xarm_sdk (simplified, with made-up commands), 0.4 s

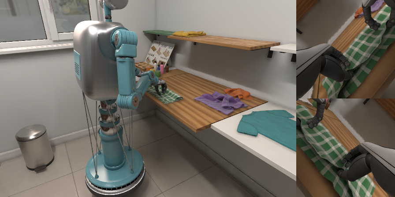R 386 -72 805, 23 7 -97, 94 26 24, 20, tips 15 29 124, 21 65 125, 4 64 126. L 378 103 805, 23 -6 -97, -94 25 -24, 18, tips 15 -31 125, 21 -63 126, 4 -63 126. Base. Camera -309 -1121 1328, 44 80 -41, 87 -49 -2
right.set_servo_cartesian([385.7, -72.1, 804.5, 166.1, -0.3, 105.3])
right.set_gripper_position(177)
right.move_thumb(15.0, 29.5, 124.1)
right.move_index(21.2, 65.2, 125.2)
right.move_middle(4.3, 63.8, 125.6)
left.set_servo_cartesian([377.8, 102.6, 805.2, -165.9, 0.0, -104.8])
left.set_gripper_position(156)
left.move_thumb(15.5, -30.6, 124.6)
left.move_index(21.3, -63.0, 125.7)
left.move_middle(4.3, -63.5, 125.6)
base.move(0.0, 0.0, 0.0)

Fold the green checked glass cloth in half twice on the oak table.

right.set_servo_cartesian([380.1, -73.6, 802.6, 166.1, -0.3, 105.3])
right.set_gripper_position(67)
right.move_thumb(15.1, 34.9, 124.1)
right.move_index(21.2, 57.5, 125.3)
right.move_middle(4.3, 55.3, 125.2)
left.set_servo_cartesian([371.8, 104.3, 803.7, -166.0, 0.0, -104.8])
left.set_gripper_position(6)
left.move_thumb(15.5, -38.6, 124.7)
left.move_index(21.3, -52.1, 125.8)
left.move_middle(4.3, -53.5, 125.7)
